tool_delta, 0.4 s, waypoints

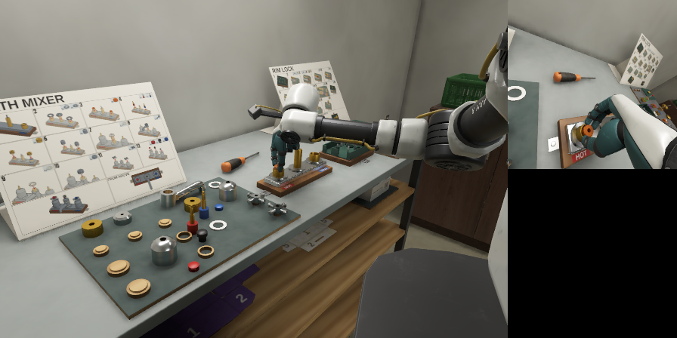R 76 360 880, -4 100 4, -10 -4 99, 17, tips 15 27 125, 24 60 126, 6 59 125, -10 41 59, -22 41 53. Base. Camera 434, 1 39 92, 100 -2 0

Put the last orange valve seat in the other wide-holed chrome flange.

R500500501500500500508t500498499i500505500m500506501r500499501l500500500 B500500500
